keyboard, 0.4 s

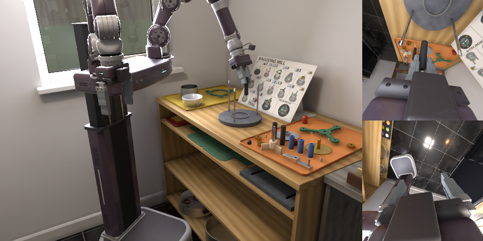R -204 273 854, 0 100 0, -48 0 -88, 94. L 292 352 1386, 24 88 -42, 86 0 50, 19. Base. Camera 572, -2 36 93, 100 5 0

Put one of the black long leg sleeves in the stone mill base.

L> a28 r42 w85 q1 l1 x19
